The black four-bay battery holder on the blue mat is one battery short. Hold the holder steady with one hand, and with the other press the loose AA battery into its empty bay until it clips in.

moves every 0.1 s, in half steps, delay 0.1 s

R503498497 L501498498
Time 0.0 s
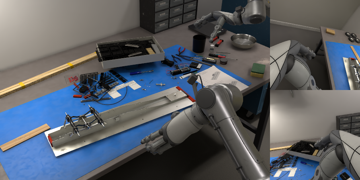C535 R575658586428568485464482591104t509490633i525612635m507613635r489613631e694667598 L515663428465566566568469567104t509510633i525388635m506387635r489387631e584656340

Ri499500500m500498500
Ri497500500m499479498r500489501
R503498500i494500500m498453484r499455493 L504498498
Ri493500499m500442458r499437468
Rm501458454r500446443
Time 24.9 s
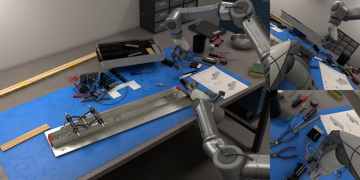C535 R553720637466590526587540473002t518539622i519565623m507548571r489545563e623644601 L581727572546529584584516448104t509510633i525388635m506387635r489387631e576708432

R509498465499540504500
R509498465500540503500
R508498467500538503500
R508498467500538500500t500502499i500497499m500499501
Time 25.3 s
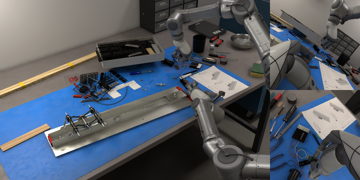C535 R555720630474589536573543447002t518539622i519565623m507548571r489545563e624639599 L581727572546529584584516448104t509510633i525388635m506387635r489387631e576708432

R506498468500538500500r500499501
R506500468500540500500m500499502
R505498470500540500500r500499502
R505500470498538499500
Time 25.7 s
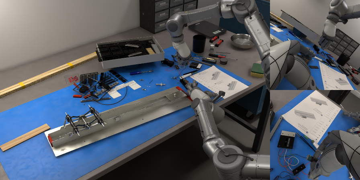C535 R557720624485589543555543429001t518538622i519565623m507547573r489544564e624638599 L581727572546529584584516448104t509510633i525388635m506387635r489387631e576708432

R505500473498538496500
R505500473498538496500
R504500474497538497500
R504500474497538497500
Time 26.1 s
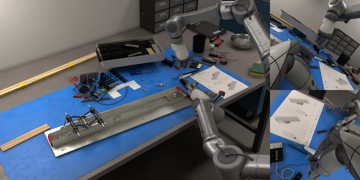C535 R557720619498590544538541417001t518538622i519565623m507547573r489544565e623639599 L581727572546529584584516448104t509510633i525388635m506387635r489387631e576708432

R504502474495538496500
R503502476495538496500
R501500477494540495500
R503500479494540495500 Lr495502500
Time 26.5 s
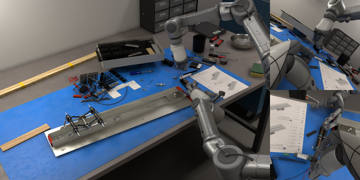C535 R558721614513591540514538409001t518538622i519565623m507547573r489544565e623641600 L581727572546529584584516448104t509510633i525388635m506387635r489387631e576708432

R503502479494538495500
R501502480493536496500
R503502481491538495500
R503502481490538496500 Lr496502501
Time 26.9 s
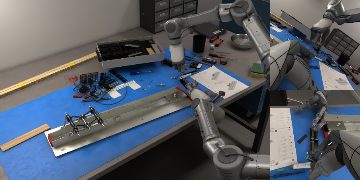C535 R559722609528592528486533407001t518538622i519565623m507547573r489544565e623642600 L581727572546529584584516448104t509510633i525388635m506387635r489387631e576708432

R503502481490538496500
R502502483489536498500
R503502484489536498500
R503502484487538499500
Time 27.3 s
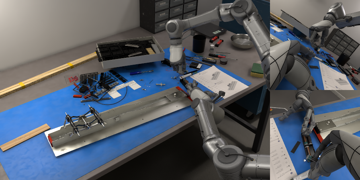C535 R559723605535593514465527410001t518538622i519565623m507547573r489544565e623641600 L581727572546529584584516448104t509510633i525388635m506387635r489387631e576708432

R502502486487538499500 Lr495502501
R502504486486536501500
R503504487486536501500
R503504487485536503500
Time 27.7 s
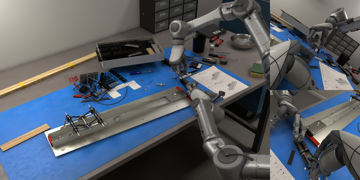C535 R559724602537593496443519420001t518538622i519565623m507547573r489544565e624637598 L581727572546529584584516448104t509510633i525388635m506387635r489387631e576708432

R503504487485536503500
R503504487483536504500
R503504487483534504500
R503506487483534507500
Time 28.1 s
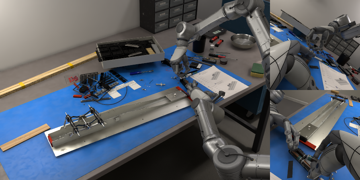C535 R559725598531592475423509436002t518538622i519565623m507547573r489544565e626633597 L581727572546529584584516448104t509510633i525388635m506387635r489387631e576708432

R505506488485534508500
R504504490486528507500
R504502493490520505500
hold
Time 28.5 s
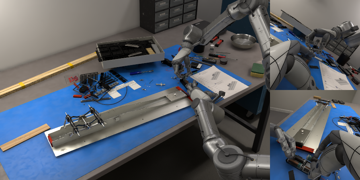C535 R559726595521589460411500454002t518538622i519565623m507547573r489544565e629630596 L581727572546529584584516448104t509510633i525388635m506387635r489387631e576708432

R503500497499504502500
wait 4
Lr494503501
R500496500
hold
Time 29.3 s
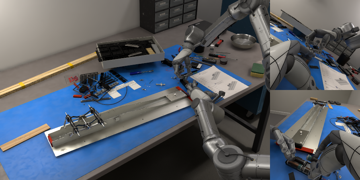C535 R559726595518589458410498457002t518538622i519565623m507547573r489544565e630630595 L581727572546529584584516448104t509510633i525388635m506387635r489387631e576708432

hold
hold
R503508497
R503518497
R503524497
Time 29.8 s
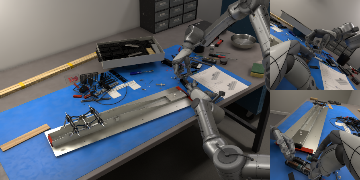C535 R559727595518589458410498457002t518538622i519565623m507547573r489544565e630631596 L581727572546529584584516448104t509510633i525388635m506387635r488387631e576708432

R501522498
R500514500 Lr495502501
R502508501
hold
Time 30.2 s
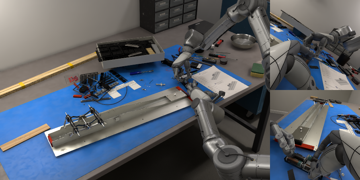C535 R559731595518589458410498457002t518538622i519565623m507547573r489544565e629633597 L581727572546529584584516448104t509510633i525388635m506387635r489387631e576708432

R501500498
hold
hold
Rt500502500
Rt500501500i500499500
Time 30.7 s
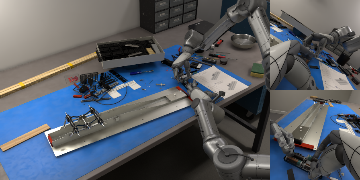C535 R559732595518589458410498457001t518538622i519565624m507547573r489544565e629633597 L581727572546529584584516448104t509510633i525388635m506387635r489387631e576708432

Rt500499500i500501500 Lr495503500
hold
Rt500498500i500501500
hold
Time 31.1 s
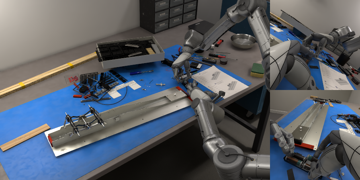C535 R559732595518589458410498457003t518538622i518566624m507547573r489544565e629633597 L581727572546529584584516448104t509510633i525388635m506387635r488387631e576708432

Rt499496500i499503499
Rt499495501
Ri500501500 Lr495502501
Rt499496501
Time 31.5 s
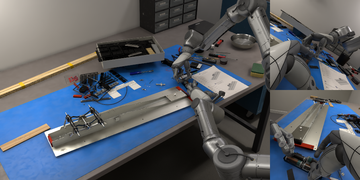C535 R558732595518589458410498457006t517536621i518569623m507547573r489544565e629634597 L581727572546529584584516448104t509510633i525388635m506387635r488387631e576708432

R503498500503500500500t499496501 Lr495502502
R503492500507502501500t499496501
R501484498512504505500
R501478496520508507500m500500501r500500501
R501480498526512509500t500501500m500500504r500499503
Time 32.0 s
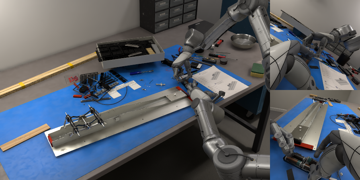C535 R558731595517591462409499458010t517532622i518568624m507547573r489544565e630631596 L581727572546529584584516448104t509510633i525388635m506387635r489387632e576708432

R501486498523512510500m500500505r500499505
R500492500518508507500m500500505 Lr496503500
Ri500501500r500500503
Rm500500502
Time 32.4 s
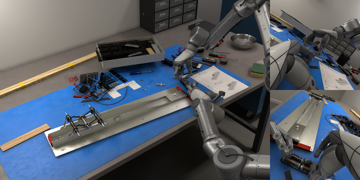C535 R558728596509597477406500465009t517533622i518568624m507547578r489543570e635622591 L581727572546529584584516448104t509510633i525388635m506387635r489387631e576708432

R503498500
hold
hold
R501498498 Lr495502501
R504498493t500503500i500496500
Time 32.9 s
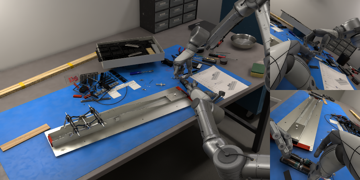C535 R558728596509597477406500465009t517533622i518569624m507547580r489543571e635622591 L581727572546529584584516448104t509510633i525388635m506387635r489387631e576708432

R509500481t501505500i500495500
R510500477t501505500i501495500
R507502485t501505500i501495500
Rt500501499i500498499
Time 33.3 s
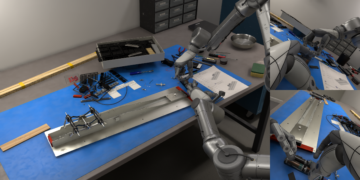C535 R559728593509597477406500465001t518538622i519564624m507547580r489543571e636621590 L581727572546529584584516448104t509510633i525388635m506387635r489387631e576708432

R501502498t500505499i500494498m500500499r500500499
R501502498t500502500i500498500m500500501r500500501
R501502498t500504499i500497499m500501500r500500499
R501504498t500499501i500501501m500501501r500500501
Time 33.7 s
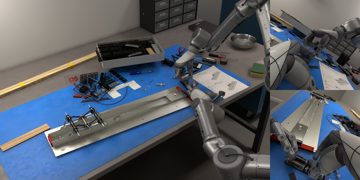C535 R559729593509597477406500465000t518541622i519561623m507546579r489543571e636622590 L581727572546529584584516448104t509510633i525388635m506387635r489387631e576708432

R500508500t500500501i500500501
R500510500t500499501i500500501
R502510501
R503514500 Lr495503501
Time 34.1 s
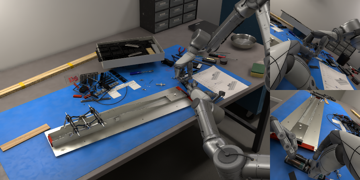C535 R559730593509597477406500465000t518541622i519561624m507547580r489543572e635623591 L581727572546529584584516448104t509510633i525388635m506387635r489386631e576708432

R500516500
R500518500
R500522500i500497499r500500499
R499522502t500503500i501494497m500500498r500500497 Lr495504501
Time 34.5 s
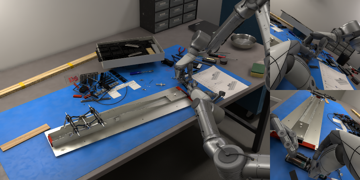C535 R559732593509597477406500465000t518541621i519561624m507547580r489543572e635624592 L581727572546529584584516448104t509510633i525388635m506387635r489386631e576708432

R500522500t500507499i502490495m500500496
R500524500t500510498i502488494r500500497
Rt500510499m500500497r500500497
Rt500510499m500500497r500500497
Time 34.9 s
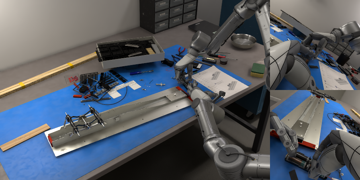C535 R559733593508597478406500465000t518541619i519561624m507547576r489543568e635625593 L581727572546529584584516448104t509510633i525388635m506387635r488386631e576707432

Rt500510499m500500497r500500497 Lr496505502
hold
Rt500510499m500500497r500501497
Lr496506501
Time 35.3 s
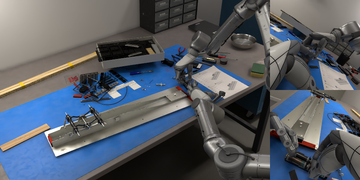C535 R559733593508597478406500465000t518541619i519561624m507548573r489543565e635625593 L581727572546529584584516448104t509510633i525388635m506387635r488386631e576707432

Rt500510499m500500497r500501497
Rt500509499m500500497r500501498
R502522501501500498500t500509500r500501498
Rt500509500m500501498r500501499 Lr497505501
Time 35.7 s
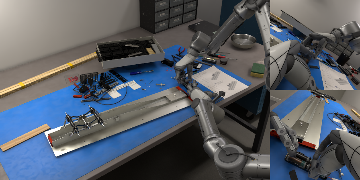C535 R559733593508597478406500465000t519542618i519561624m507548569r489545561e635625593 L581727572546529584584516448104t509510633i525388635m506387635r488387631e576707432

hold
hold
R502518501t500506500r500501499 Lr496505502
R503510500t500503501i502491495m500500501r500500501
R501502498t498493503i500503498m499499506r500499505
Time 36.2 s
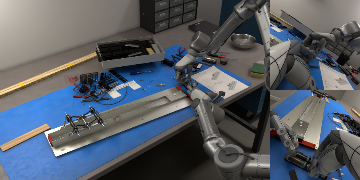C535 R559733593509597478406500465000t519544617i519561624m507549568r489546560e635625593 L581727572546529584584516448104t509510633i525388635m506387635r489386631e576707432

R503492497t496482504i498514499m499501508r500498509
R504482498502500501500t496479504i497518500m499499510r500500507 L503502497r496505501
R506476500507502504500t496480503i498515501m500499507r500499506 L504496495
R507476498513502506500 L505488494r495504501
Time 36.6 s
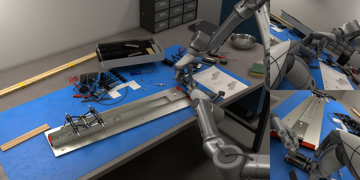C535 R559731593508597479406501465018t516527621i517575623m506548578r489545569e636622591 L581727572546529584584516448104t509510633i525388635m506387635r489388632e576708431

R508482499518502507500t500497501 L508478488
R508488499519502509500t500501500 L510474479
R508494499519502509500 L511474475r501499500
R508498499518502507500 L512478471500500500500r503496499
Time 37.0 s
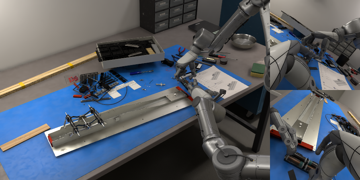C535 R560729593504599489406500467026t515521622i517579623m507547580r489544571e641619589 L582724570546529584584515448104t509510633i525388635m506387635r484391633e575707429

R506504500513502506500 L513482469r504496499
R504508498510502504500 L513484469
R504514498 L513486469
R503516500 L513488466
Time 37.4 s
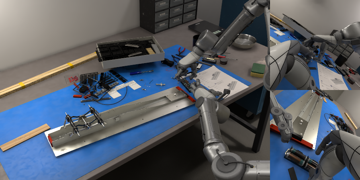C535 R561729594499600499405499468025t515522622i517579623m507547580r489544571e646620589 L584720564546530584584515448104t509510633i525388635m506387635r488387632e574709423

R501520498 L515490465
R503518497 L515492468
R503516497 L514492472
R501510498 L510494477
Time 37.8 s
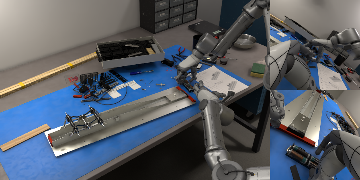C535 R561734594500600500405500468025t515522622i517579623m507547580r489544571e646623592 L586718558546530584584515448104t509510633i525388635m506387635r489387632e573711417

L506496487
hold
hold
Rt500501500i500498500
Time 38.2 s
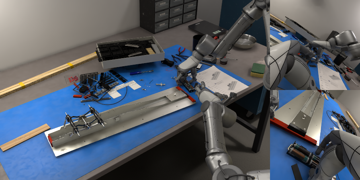C535 R561735594500600500405500468025t515522622i517579623m507547580r489544571e646624593 L587717555546530584584515448104t509510633i525388635m506387635r489387632e573712414

Rt501505500i501495500
Rt501508500i501492500
Rt501506500i501495500
Rt500499500i500495500
Rt500502499i500497499
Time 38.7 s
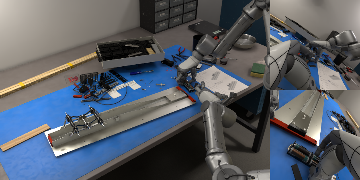C535 R561735594500600500405500468018t516526622i518573624m507547580r489544571e646624592 L587717555546529584584515448104t509510633i525388635m506387635r489387632e573712414

Rt500507498i501493497m500500498r500500498
Rt501513497i502489495m500500496r500500497
Rt501513497i502489496r500500497
R503496500t501513497i502489496m500500497r500500497
R503494500t501513497m500500497r500500497
R502488501t501512497i502488496m500500497r500500497
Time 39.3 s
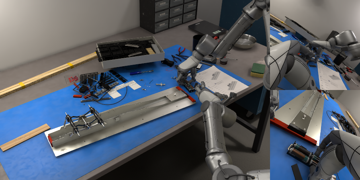C535 R561735594500600500405500468015t516529622i518571623m507547576r489544568e646624592 L587717555546530584584515448104t509510633i525388635m506387635r489387632e573712414

R500482503t501512497m500500497r500500497
R500480503t501512497m500500497r500501497
R499480504t501512497m500500497r500501497
R500486503t501512497m500500497r500501497
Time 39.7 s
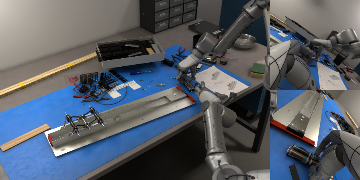C535 R561732594500600500405500468014t516529622i518571623m507547571r489544563e646621590 L587717555546529584584515448104t509510633i525388635m506387635r489387632e573712414

Rt501512497m500501497r500501498
Rt501512497
Rt501512497r500502499
Rt501512497m500501499
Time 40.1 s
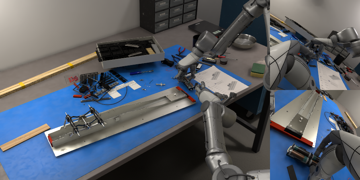C535 R560731595500600500405500468015t516529622i518571623m507548568r489546561e645621590 L587717555546529584584515448104t509510633i525388635m506387635r489387632e573712414

Rt501512496
Rt501512496
R502492501500496500500t501512497
R503488505500488500500t501512497
R505484510500478500500t501512497
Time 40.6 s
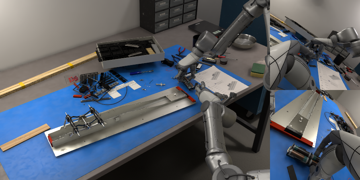C535 R560730595500600500406500466015t516529622i518571623m507549567r489547560e644620589 L587717555546530584584515448104t509510633i525388635m506387635r489387632e573712414

R505484512500470500500t501512497
R505486515500464500500t501512497
R504488517500462500500t501512496
R504490520498460499500t501512496
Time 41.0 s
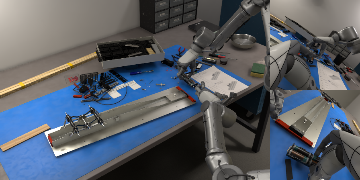C535 R561728598500600500414500449015t516529622i518571623m507549567r489547560e641619589 L587717555546529584584515448104t509510633i525388635m506387635r489387632e573712414

R501490520498460499500t501512496
R500490521500462500500t501512497
R499492523500462500500t501512497
R497492524500462500500t501512497
